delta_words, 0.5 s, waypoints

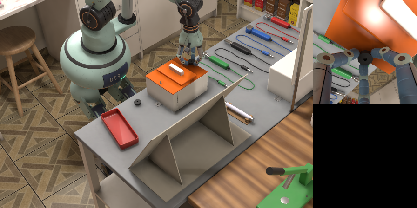R 68 1106 1454, 0 100 0, -75 1 66, 25, tips 0 -20 146, 18 11 146, -19 8 146. Base. Camera 1218, -4 67 74, 100 7 0

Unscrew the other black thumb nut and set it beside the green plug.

R right 0 cw 22 open 10t500495500i505502500m496504500 B500500500
